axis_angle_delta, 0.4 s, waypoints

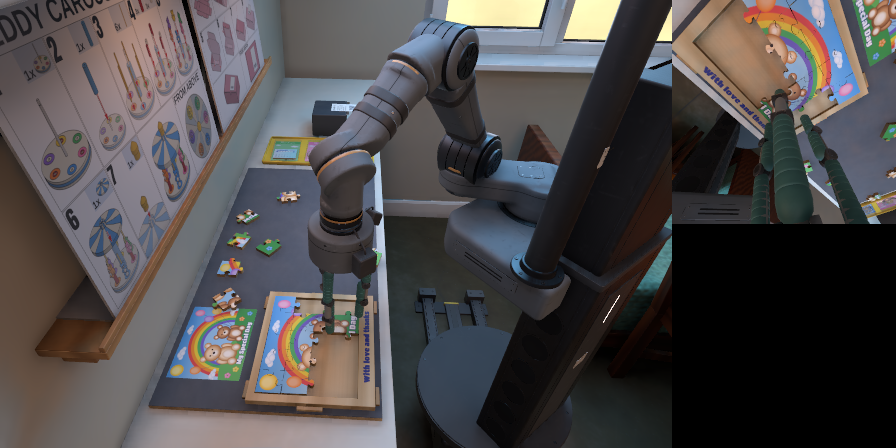R 105 482 46, 0 1 -100, 51 86 1, 56. Base. Camera -301 779 633, 64 -46 -61, -58 -82 1

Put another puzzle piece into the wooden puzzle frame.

position: 8.1 3.4 0.4; rotation: 0.27 0.08 -0.96 24.6
base: 0.0 0.0 0.0
